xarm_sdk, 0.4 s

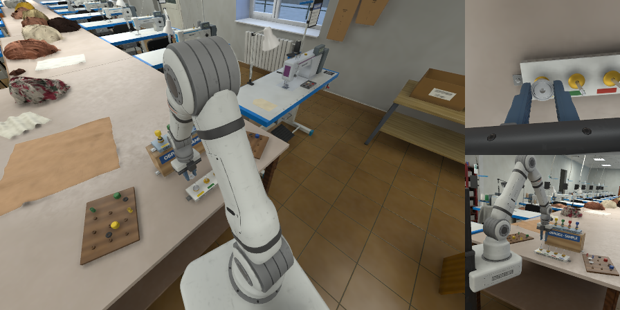R 490 65 107, 0 0 -100, 30 -95 0, 27. Base. Camera -5 113 730, 61 -32 -73, -46 -89 0
arm.set_servo_cartesian([490.2, 65.2, 106.8, 180.0, -0.1, 17.5])
arm.set_gripper_position(208)
base.move(0.0, 0.0, 0.0)

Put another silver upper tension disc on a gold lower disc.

arm.set_servo_cartesian([484.3, 3.5, 97.7, 179.6, 0.0, 17.4])
arm.set_gripper_position(123)
base.move(0.2, 0.0, 0.0)
